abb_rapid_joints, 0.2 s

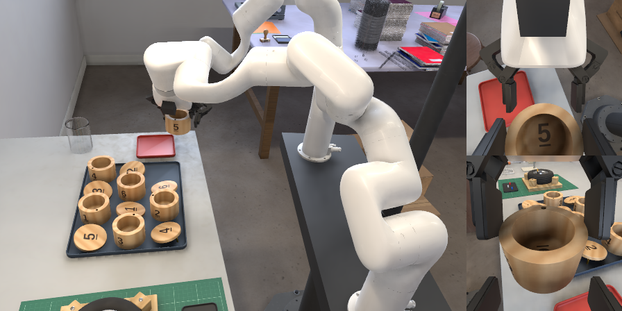R joints -11 13 0 125 74 74 -136, 543 -213 127, 16 91 -39, 98 -17 0, 85. L joints -107 -50 117 72 79 82 -91, 550 -171 184, -10 -57 -82, -98 17 0, 74. Camera 469 823 734, -8 -81 -58, -100 4 7
T_ROB_R: MoveAbsJ [-11.2,13.4,0.2,125.3,73.6,73.5,-136.3], vmax, fine, tool0;
T_ROB_R: g_MoveTo 85.0;
T_ROB_L: MoveAbsJ [-107.2,-49.9,116.8,72.4,79.2,81.7,-91.4], vmax, fine, tool0;
T_ROB_L: g_MoveTo 73.9;

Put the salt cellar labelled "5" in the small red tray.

T_ROB_R: MoveAbsJ [-9.6,12.0,1.5,125.3,75.0,71.9,-134.5], vmax, fine, tool0;
T_ROB_L: g_MoveTo 64.0;
